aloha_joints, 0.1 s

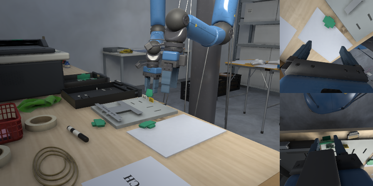R joints -39 -25 106 -3 -78 -139, 244 -95 53, 7 0 -100, 2 100 0, 49. L joints 2 4 101 2 -100 114, 475 222 166, 9 -3 -100, -90 -43 -6, 94. Torso joints 789. Base. Camera 1053 701 349, -65 -71 -27, -74 68 -1
[0.035, 0.062, 1.766, 0.035, -1.743, 1.987, 1.00, -0.685, -0.432, 1.857, -0.049, -1.370, -2.427, 0.52, 0.789, 0.000, 0.000, 0.000]

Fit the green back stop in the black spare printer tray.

[0.035, 0.062, 1.766, 0.035, -1.743, 1.987, 1.00, -0.650, -0.448, 1.952, -0.049, -1.442, -2.404, 0.39, 0.789, 0.000, 0.000, 0.000]
